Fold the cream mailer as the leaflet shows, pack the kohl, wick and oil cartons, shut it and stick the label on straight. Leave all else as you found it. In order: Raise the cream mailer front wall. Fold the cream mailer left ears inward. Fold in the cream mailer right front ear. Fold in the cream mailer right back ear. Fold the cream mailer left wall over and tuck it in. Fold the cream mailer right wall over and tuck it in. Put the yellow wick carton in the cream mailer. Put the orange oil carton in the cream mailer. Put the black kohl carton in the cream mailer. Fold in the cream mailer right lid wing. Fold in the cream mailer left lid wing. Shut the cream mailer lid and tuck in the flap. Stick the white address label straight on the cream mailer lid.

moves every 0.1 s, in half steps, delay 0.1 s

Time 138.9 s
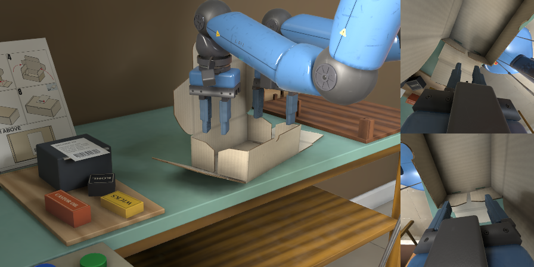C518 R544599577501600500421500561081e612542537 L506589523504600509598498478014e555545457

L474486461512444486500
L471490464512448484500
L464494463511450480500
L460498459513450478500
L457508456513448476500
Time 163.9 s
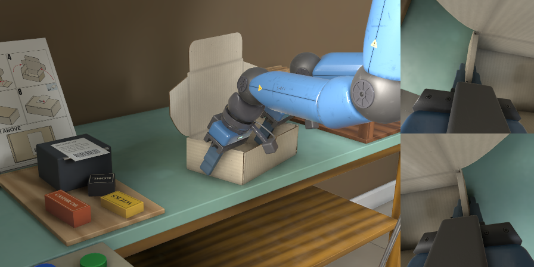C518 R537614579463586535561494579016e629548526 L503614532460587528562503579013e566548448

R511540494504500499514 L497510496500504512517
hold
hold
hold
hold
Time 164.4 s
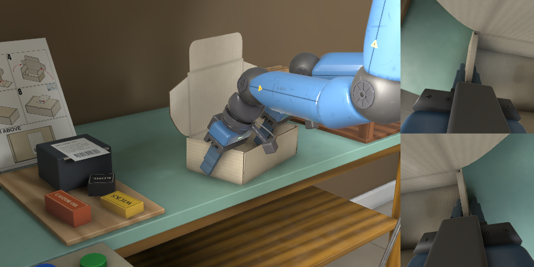C518 R537614579465587534560494579030e628548526 L502614531459587529562504578027e566548448

L500514498499502508500
R510532497 L500512498
R504514497503502508500 L494498503505498503500
R497492496499502510500 L491478507508496499500
R499456494496504501500 L497448505497496490500
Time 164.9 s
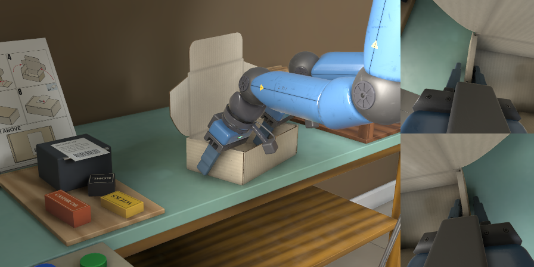C518 R537614578464588532561496579030e629548526 L501612532458586529561503579030e567549447

R505420489492504487500 L509424495479496483500
R512412484490506469500 L519420489467494479500
R517424479486506458500 L525430488460494475500
R514442482486506460500 L521450493464496477500
R508462489490504469500 L514468496475496483500
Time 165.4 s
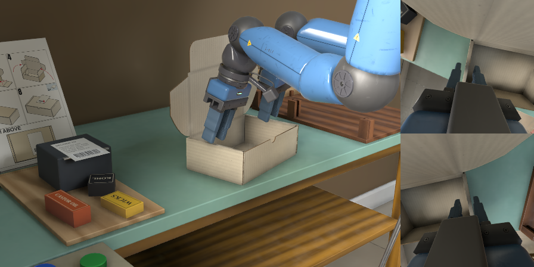C518 R540594574491597523563488577030e619545530 L506593530476597502559513580030e560546460

R505480493495502482500 L508484497486498490500
hold
R504498497500500498500 L502496498498500500500
R502500498
hold
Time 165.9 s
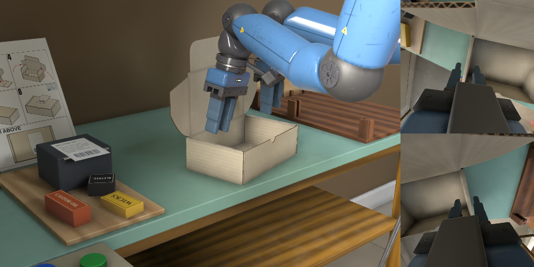C518 R541591573499598521562484577030e615544531 L507591530479598496559516579030e558544463

hold
hold
hold
R503474506498494500500 L478500475502502498534
R504452514498484500500 L452498450504504497500
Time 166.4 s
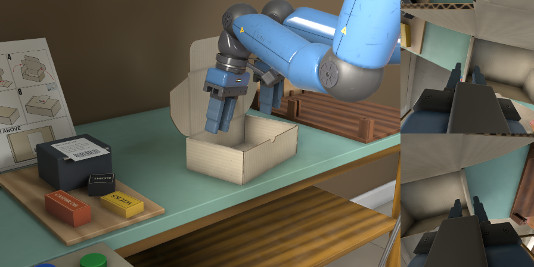C518 R541589574498598520561485578030e615544531 L505591528480598496559515579030e557545462

R504460530496466503500 L429494429505504495500
R507480546495448505500 L415494413507506495500
R510490553493442505500 L410494408507506495500
R512490555492440503500 L408492408507506495500
R512490555494440503500 L408492408505506495500
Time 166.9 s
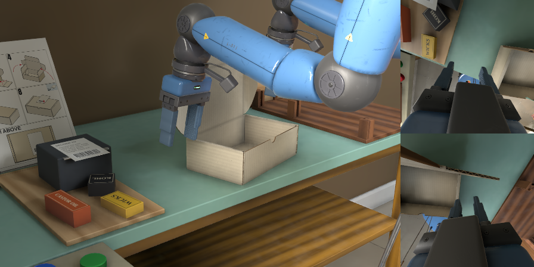C518 R543582585487599511520491598030e616543537 L482589505485599504564506576064e552546453

R514490553495440505500 L410496410505506495500
R513490551493440505500 L417506415505506495500
R511490551493440505500 L429520427506506497500
R513490551495440505500 L458544458
R516490552494440503500 L484558486
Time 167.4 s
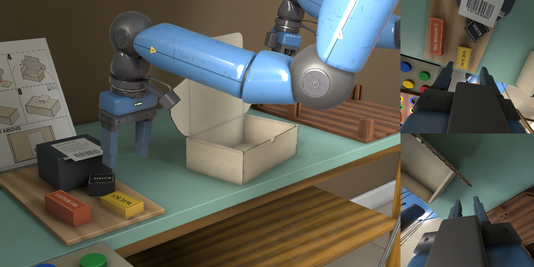C518 R546580600481598495464497593030e613540548 L462594484490599510568500573064e543543450

R516488552492440503500 L500542498498500500500
R515488550493442505500
R514490544495448505500
R511492537496458503500
R507494521498476502500
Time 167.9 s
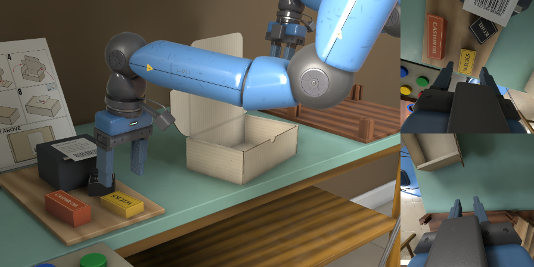C518 R550577613484597480423500564030e609532562 L462599484490599509568500573064e543543450

R503498506500492500500
hold
hold
L500514500500500500497
L500532500
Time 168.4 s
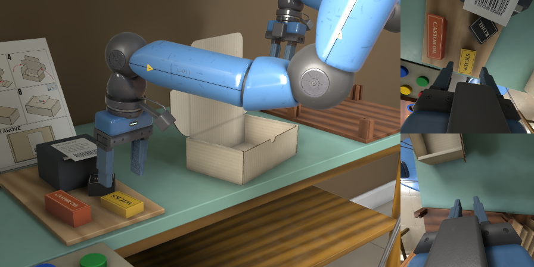C518 R550577613484597479421500561030e608531563 L462600484490599509568500573064e543543450

L498548500
L498554500
L500544500
L500526500
L500512500
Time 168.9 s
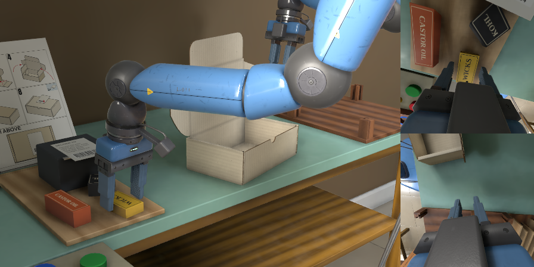C518 R550577614484597479421500561030e608531563 L462612484490599509568500573061e542543450

hold
hold
hold
L502500498500500500497
L502500498500500500496
L500498500
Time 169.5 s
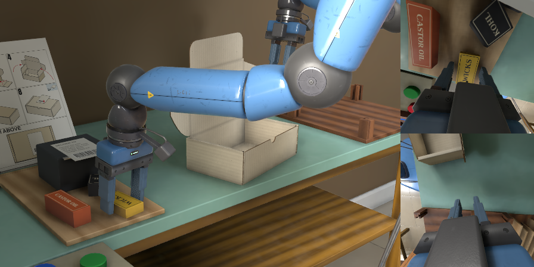C518 R550577613484597479421500561030e608531563 L462613484490599509568500573061e542543450

hold
hold
L500500500500500500497
hold
L500500500500500500497
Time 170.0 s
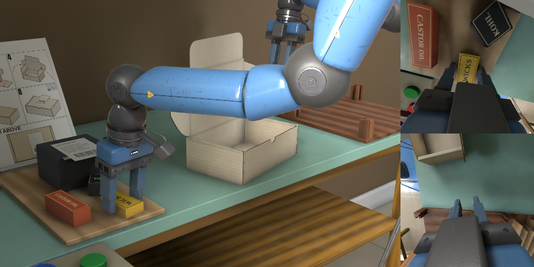C518 R550577614484597479421500561030e608531563 L462613484490599509568500573054e542543450

hold
L500500500500500500497
hold
L500498500500500500497
hold
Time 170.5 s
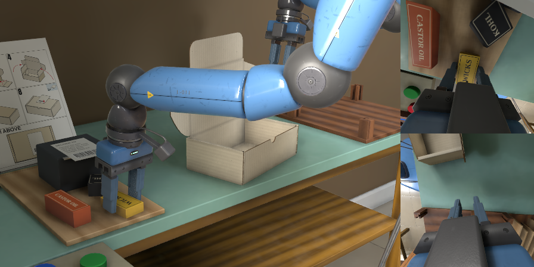C518 R550577614484597479421500561030e608531563 L462613484490599509568500573045e542543450

L502500500500500500497
hold
L502500498500500500497
hold
L500500500
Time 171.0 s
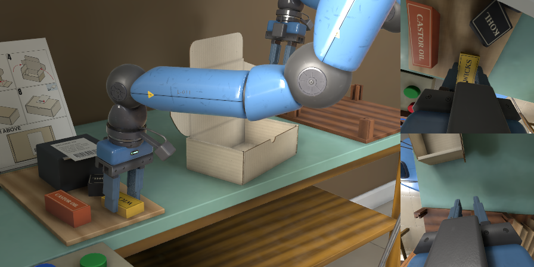C518 R550577614484597479421500561030e608531563 L462613484490599509568500573041e542543450

L500484500
L500454500
L500424500
L502406502
L517414518
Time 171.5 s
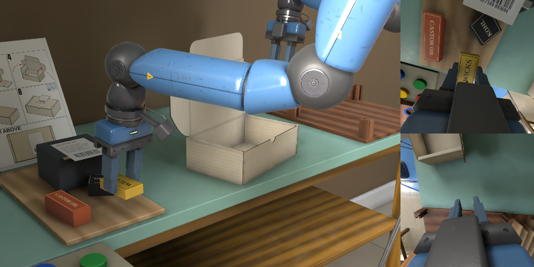C518 R550577613484597479421500561030e608531563 L462598484489599509568500573041e543543450

L539444547
L563474574500498498500
L580490592500496500500
L587500599500496500500
L589502600
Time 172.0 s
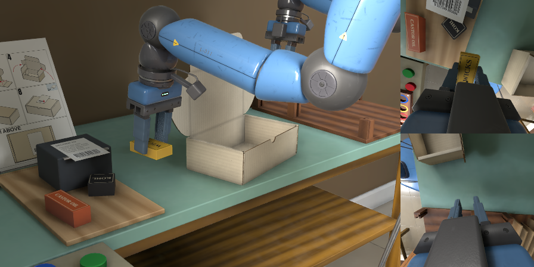C518 R550577614484597479421500561030e608531563 L480590504489599509566501575041e550545454

L589502600502498498500
L589502600502496500500
L587502601502496500500
L589502602
L589502602502496498500
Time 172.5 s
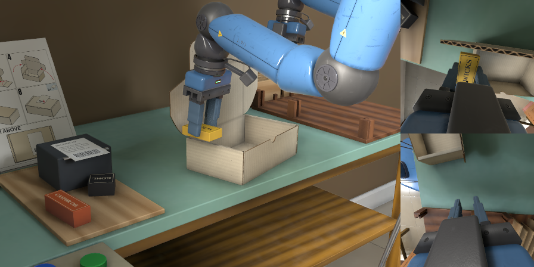C518 R550577613484597479421500561030e608531563 L504591532489599509564501577041e555544462

L587502603
L587500603500498500500
L587500603500496500500
L578506590
L561516570
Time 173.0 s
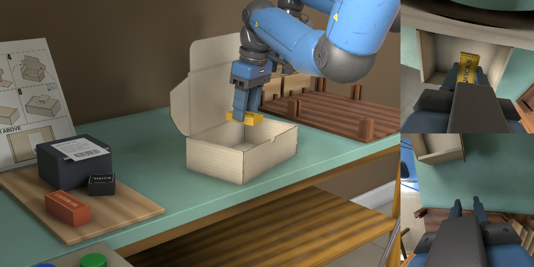C518 R550577614484597479421500561030e608531563 L528592559488599508561501579041e559538479

L538518543
L517508518
hold
R500498498
hold
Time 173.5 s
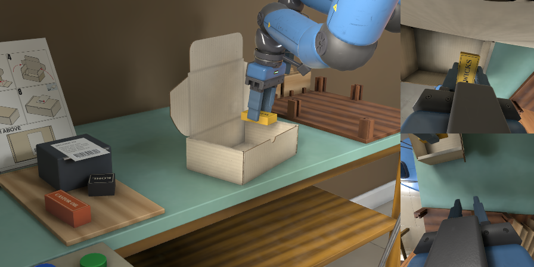C518 R550577613484597479421500561030e608531563 L533594565489599508562501579041e560536483

hold
hold
L500516498500498500500
L502534498
L502558498
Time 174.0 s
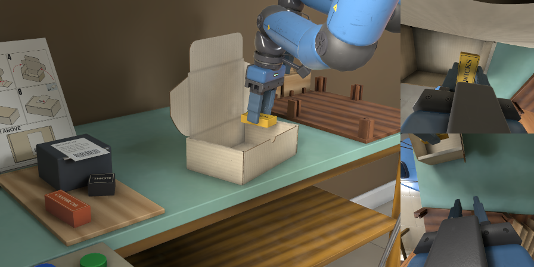C518 R550577613484597479421500561030e608531563 L533598565489599508561501579041e560536483

L502572500
L502568498
L500554500
L500534500
L500516500
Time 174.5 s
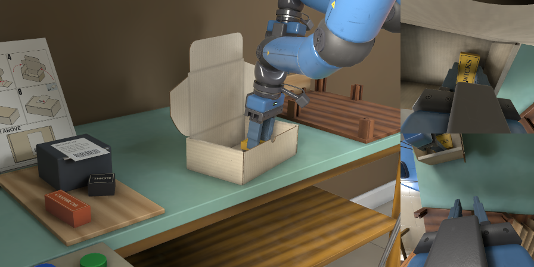C518 R550577614484597479421500561030e608531563 L533614565489599508561501579041e559535486

hold
hold
hold
L500502500500498500509
hold
hold
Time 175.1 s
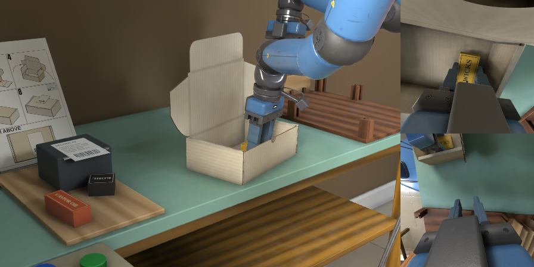C518 R550577613484597479421500561030e608531563 L533614565489599508560501580041e559534486

hold
hold
hold
L502494498
L502468498
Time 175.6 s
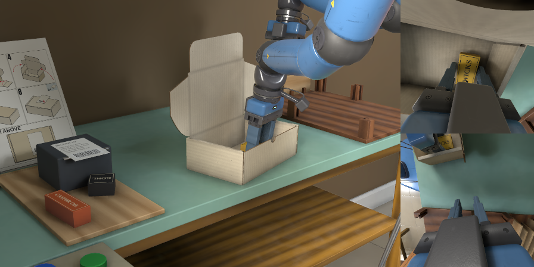C518 R550577614484597479421500561030e608531563 L533615565489599508560500580050e559535486

L500438500
L500414500
L495406495
L473426467500502500500
L448456437500504500500
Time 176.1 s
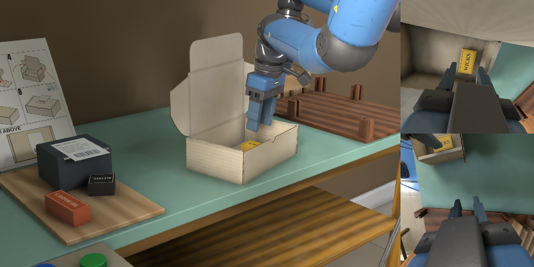C518 R550577613484597479421500561030e608531563 L532595564489599509561500580050e560538480

L429480413
L417492401500504500500
L414496395498504500500
L414496395498504500500
L415494397500504500500
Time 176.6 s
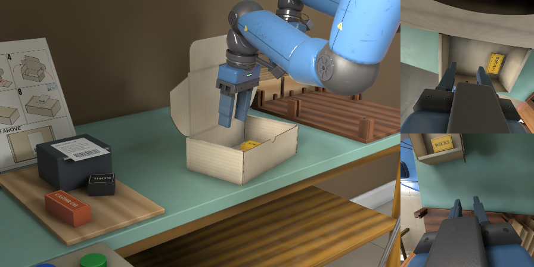C518 R550577613484597479421500561030e608531563 L511590538489599509563500577050e557544463

L415494397500504500500
L415496397498504500500
L413496399498504502500
L407496404498504502500
L402496409498504500500
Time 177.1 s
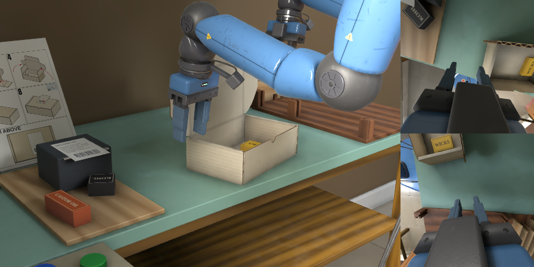C518 R550577613484597479421500561030e608531563 L488589511490599510567499575050e553546453

L395496418498504500500
L388498425498504502500
L385498430500504502500
L385496430500504500500
L385498430498504500500
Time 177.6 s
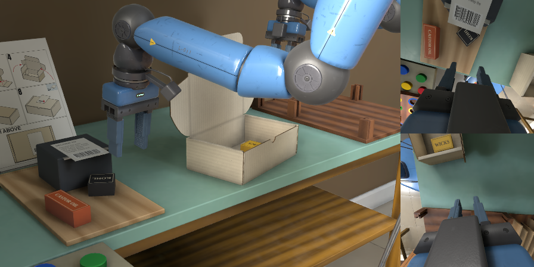C518 R550577613484597479421500561030e608531563 L459588489491599510570499572050e535540452

L392504435498504502500
L425528456
L465550479
L489538493
hold
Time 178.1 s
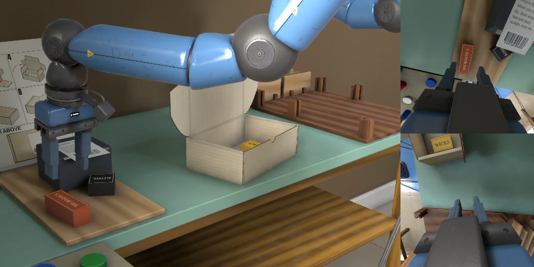C518 R550577613484597479421500561030e608531563 L439596476491599510571500570050e522533451

hold
hold
hold
hold
L500520500500500500504
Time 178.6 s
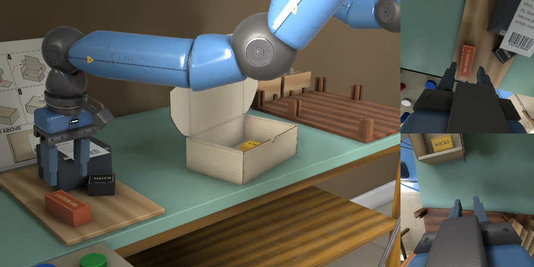C518 R550577613484597479421500561030e608531563 L439596477490599510571500570050e522533451

L502542502
L504552501
L502554500
L500546500
L500532500
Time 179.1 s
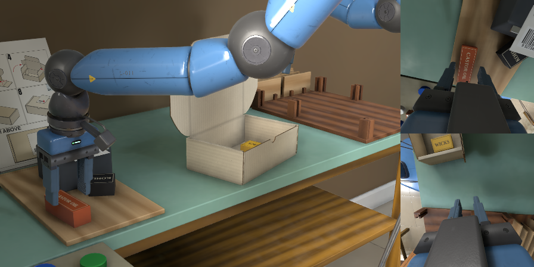C518 R550577613484597479421500561030e608531563 L439608477490599510571500570054e520532452

L500516500
hold
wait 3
L500500500500500500497
hold
L500498500
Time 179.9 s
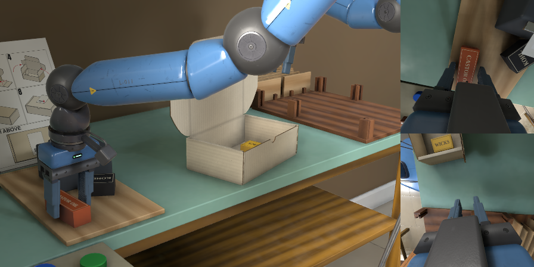C518 R550577613484597479421500561030e608531563 L439611477490599510571500570054e519531452

hold
L502500498500500500497
hold
L500498500500500500497
hold
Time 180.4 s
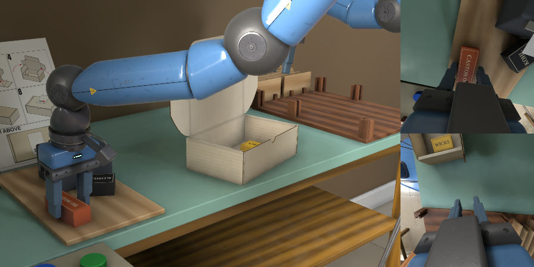C518 R550577613484597479421500561030e608531563 L439611477490599510571500570045e519531452

L500498500500500500497
L500500500
L500500500500500500497
hold
L500500500500500500497
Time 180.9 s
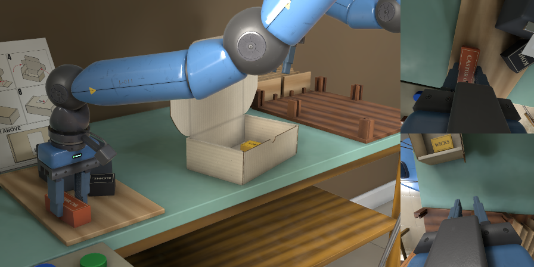C518 R550577613484597479421500561030e608531563 L439611477490599510571500570039e519531452

hold
L502500500500500500497
hold
hold
L500498500
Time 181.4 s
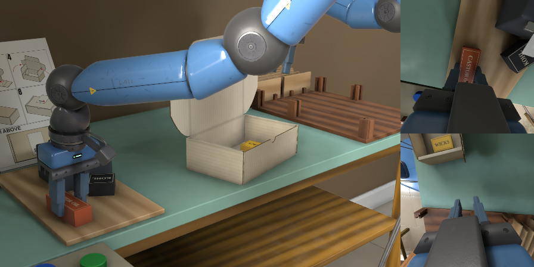C518 R550577613484597479421500561030e608531563 L439611477490599510571500570035e519531452

L500490500
L500472500
L500448500
L500424500
L507414503
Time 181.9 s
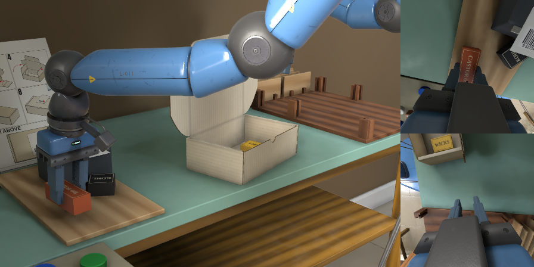C518 R550577613484597479421500561030e608531563 L439601477490599510571500570035e522533451

L518420510
L540442525500498500500
L571474544500496500500
L591494558500494498500
L600500560500494498500
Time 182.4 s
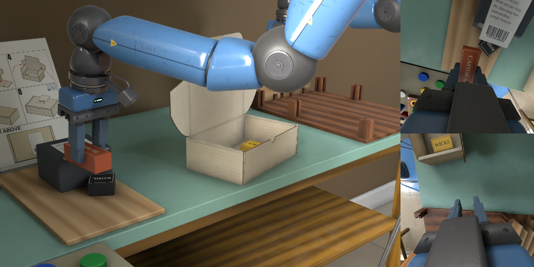C518 R550577613484597479421500561030e608531563 L453588486490599509569500572035e534539452

L602500562500496500500
L600500562502496500500
L598502565502496500500
L594502567500496498500
L589502574500494498500
